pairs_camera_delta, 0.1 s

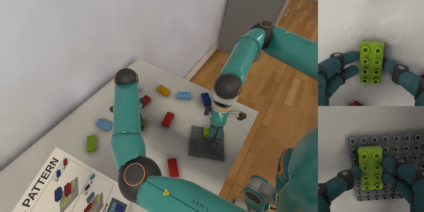R 204 96 680, 5 64 77, -20 76 -62, 25, tips 0 -21 144, 12 21 146, -12 21 146. L -87 68 737, 6 64 77, -25 -74 63, 37, tips 0 28 145, 12 -26 146, -12 -26 146. Base. Camera 640, -5 -62 -79

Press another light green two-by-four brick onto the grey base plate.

R: position x=+0 y=+4 z=+5 rotation rx=-0.4 ry=+0.2 rz=-0.1 grip=-15 thumb thumb_x=+0 thumb_y=+24 thumb_z=-11 index index_x=+0 index_y=-18 index_z=-6 middle middle_x=+0 middle_y=-18 middle_z=-6 | L: position x=+0 y=-1 z=+0 grip=-24 thumb thumb_x=+0 thumb_y=-11 thumb_z=+0 index index_x=+0 index_y=+11 index_z=+0 middle middle_x=+0 middle_y=+11 middle_z=+0
